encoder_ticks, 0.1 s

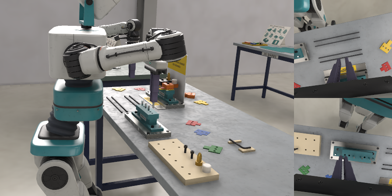R joints 105 22 -91 114 -76 89 -100, 346 -39 146, 0 -1 -100, -21 98 -1, 7. L joints 111 91 -93 129 -79 104 -130, 301 380 152, 0 0 -100, -17 98 0, 17. Torso joints 366. Base. Camera 88 -1388 546, 16 95 -28, 99 -15 5
3240,2295,1015,3340,1189,3064,906,7,3310,3078,988,3520,1151,3230,571,17,366,0,0,2048

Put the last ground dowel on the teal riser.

3222,2281,1004,3342,1163,3046,909,0,3310,3079,988,3520,1152,3229,570,17,366,0,0,2048
